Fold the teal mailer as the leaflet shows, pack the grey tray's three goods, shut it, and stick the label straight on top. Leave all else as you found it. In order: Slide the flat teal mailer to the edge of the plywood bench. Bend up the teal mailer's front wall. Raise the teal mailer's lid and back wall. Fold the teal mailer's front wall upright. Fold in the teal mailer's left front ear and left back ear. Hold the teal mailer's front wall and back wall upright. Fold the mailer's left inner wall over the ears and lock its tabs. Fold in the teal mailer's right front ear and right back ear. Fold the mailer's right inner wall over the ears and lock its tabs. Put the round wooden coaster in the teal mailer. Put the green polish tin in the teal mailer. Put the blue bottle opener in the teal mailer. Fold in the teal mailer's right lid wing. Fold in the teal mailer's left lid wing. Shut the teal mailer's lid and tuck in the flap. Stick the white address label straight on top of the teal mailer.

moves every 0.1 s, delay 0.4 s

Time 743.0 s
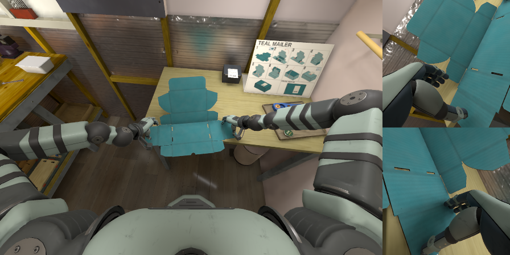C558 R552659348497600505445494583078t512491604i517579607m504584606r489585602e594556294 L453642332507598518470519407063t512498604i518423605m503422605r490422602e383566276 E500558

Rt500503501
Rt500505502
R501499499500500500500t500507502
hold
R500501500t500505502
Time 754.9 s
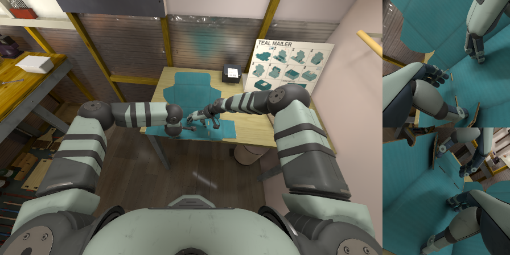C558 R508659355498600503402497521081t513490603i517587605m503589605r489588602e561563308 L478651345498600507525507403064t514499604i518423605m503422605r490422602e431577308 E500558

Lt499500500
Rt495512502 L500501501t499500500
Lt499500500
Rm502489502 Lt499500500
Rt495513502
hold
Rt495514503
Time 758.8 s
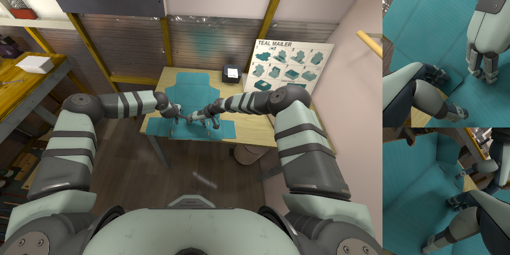C558 R508659355498600503402497521081t512491604i517587605m504589605r489588602e562564308 L480652363500600500490500400064t513499604i518422605m503422605r490422602e426569308 E500558

Rm501483501 L492475481504500496500t500491500i500510500m500508500r500509500
L497487472509503492500t500490500i500511500m500510500r500510500
L499496467512506490500t500489500m500511500r500510500
L502500465512507489500t500496500i500505500m500505500r500505500e461513480
L503502467511507490500t500497500i500504500m500504500r500504500e464520477
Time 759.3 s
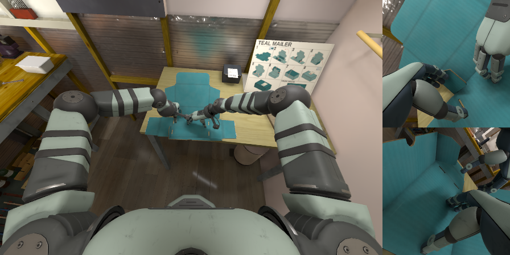C558 R508659355498600503402497521081t513491604i517587605m504589605r489588602e562564308 L478645361500600501492501400060t513497604i518425605m503424605r490424602e423565307 E500558

L504502469511507490500t500501500i500501500m500501500e464527474
L504502472511506490500t500491499i500504500m500504500e468532472
Rt498517503 L503502474510505491500t500499500i500501500m500501500e476536473
L502502477510505492500t500496500i500502500m500502500e484538475
L502505482509504492500t500501500i500499500m500499500e493535481
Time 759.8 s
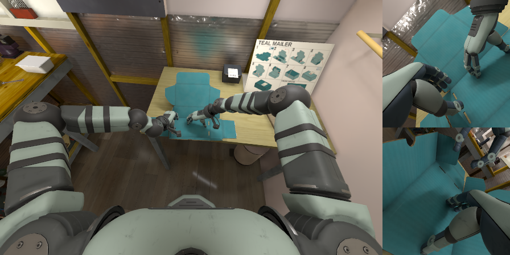C558 R508659355498600503402497521081t512491604i517587605m503588605r489588602e562564308 L478642344519596520484523404037t513486605i518437605m503436605r490436602e404569297 E500558

Rt499517503m502483502 L502510487508503493500
L502509493506503496500
hold
hold
hold
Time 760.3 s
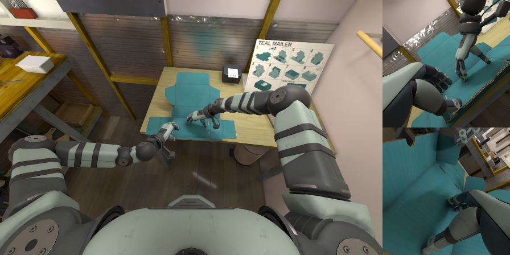C558 R508659355498600503402497521081t512491604i517587605m503588605r489588602e562564308 L480644329537586534481543412031t513482604i518439605m503439605r490437602e392590283 E500558

Rt499518503
hold
Rt499517503 L502500501
hold
Rt499516503
hold
Rt499515503m501482503
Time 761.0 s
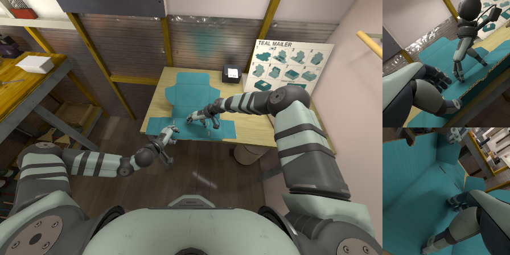C558 R508659355498600503402497520081t512491604i517587605m503588605r489588602e562564308 L480645328540584537480547414032t513483604i518438605m503438605r490437602e392592283 E500558

L501503501502500499500t500498500i500502500m500503500r500503500
L501510502506500498500t500496500i500504500m500505500r500505500
Rt499514503 L501516502509500498500t500496500i500504500m500505500r500505500
L500518502510499498500t500496500i500504500m500505500r500505500
L500515501509499498500t500496500i500504500m500505500r500505500
Rt499513502m502483501 L500508500505500499500i500504500m500505500r500505500
Lt500497500i500504500m500505500r500505500
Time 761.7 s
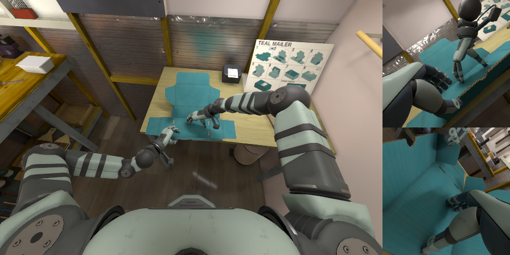C558 R508659355497600503402497520081t512491604i517587605m503588606r489588602e562564308 L481647328541582540481551416028t513481604i518440605m503440605r490440602e394595283 E500558

Lt500497500i500504500m500506500r500505500
Lt500496500i500504500m500506500r500505500
Lt499496500i500505500m500506500r500505500
Rt499513503 Lt499496500i500505500m500506499r500505500
Lt500496500i500505500r500505500
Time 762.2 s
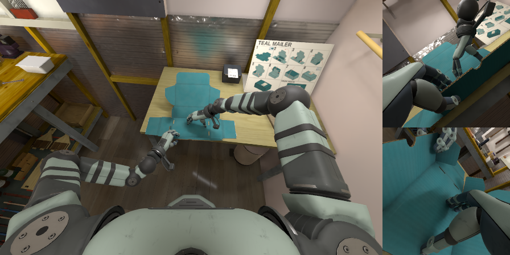C558 R508659355497600503402497520081t513490603i517587605m503587605r489588602e562564308 L480652329543575550482561423016t513476604i518446605m503448606r490448602e398603281 E500558

Rm501484502 Lt500496500i500505500m500503500
Lt500495500i500505500m501500500
Lt500497499i500502499m500501499r500502500
Lt502484494i499509496m500506497r500504500
Rm501485502 Lt504473486i498515492m500510495
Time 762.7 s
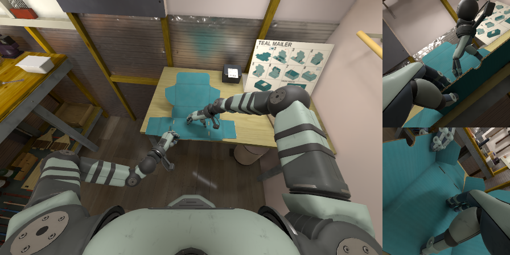C558 R508659355497600503402497520081t513490603i517587605m504587605r489588602e562564308 L480652329543575550482561423003t512470604i518453605m503456605r490456602e398603281 E500558

Lt505469482i498518490m501511494r501506497
Lr501507497
Lt504468482i496518491
Lm501511494
Lr502507497
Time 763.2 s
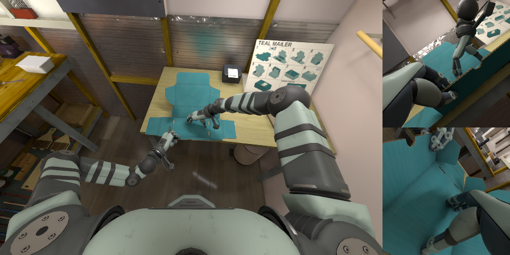C558 R508659355497600503402497520081t512490603i517587605m503587605r489588602e562564308 L480652329543575550482561423000t513467604i519456605m502458605r489459603e398603281 E500558

Rt499512502
R501500501500500500500m502486501
hold
R500502500m501494500
Rt499505501m499509499
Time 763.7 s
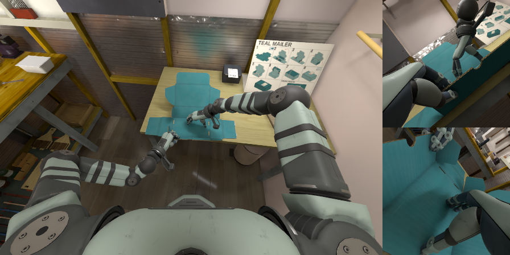C558 R508659355497600503402497520081t512490603i517587605m503587605r489588602e562564308 L480652329543575550482561423000t513467604i518457605m503458605r488460603e398603281 E500558

Rm498513499
Rt500504501m498511499 Lt503468482i498518490r503507496
Rt501503501m499505499
R501500499500500500500
Rt502502500
